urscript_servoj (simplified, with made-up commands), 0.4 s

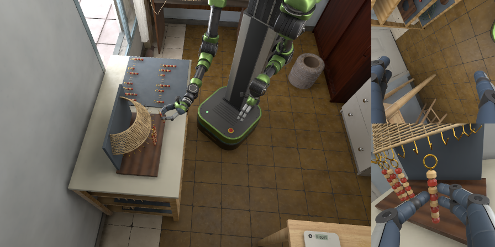R joints -25 7 82 87 6 17, 698 -52 124, 93 -34 -16, -37 -91 -18, 11, tips 0 -14 145, 12 14 147, -12 14 146. L joints 8 -34 134 0 -108 0, 300 252 22, 52 7 -85, -84 -11 -53, 126, tips 0 75 145, 12 -74 147, -12 -74 146. Torso joints 595. Base. Camera 1151 572 1340, -36 -35 -86, -70 71 0
right: servoj([-0.4401, 0.1208, 1.4374, 1.5257, 0.1104, 0.2890])
right: rq_move(233)
right: set_thumb([0.000, -0.014, 0.145])
right: set_index([0.012, 0.014, 0.147])
right: set_middle([-0.012, 0.014, 0.146])
left: servoj([0.1427, -0.5995, 2.3471, -0.0024, -1.8876, -0.0070])
left: rq_move(0)
left: set_thumb([0.000, 0.075, 0.145])
left: set_index([0.012, -0.074, 0.147])
left: set_middle([-0.012, -0.074, 0.146])
set_torso([0.595])
set_base([0.000, 0.000, 0.0000])

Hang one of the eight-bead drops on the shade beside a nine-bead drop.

right: servoj([-0.5750, 0.3277, 1.2116, 1.6657, 0.4300, 0.0027])
right: rq_move(238)
right: set_thumb([0.000, -0.012, 0.144])
right: set_index([0.012, 0.013, 0.146])
right: set_middle([-0.012, 0.013, 0.145])
left: servoj([0.1427, -0.6009, 2.3481, -0.0021, -1.8867, -0.0073])
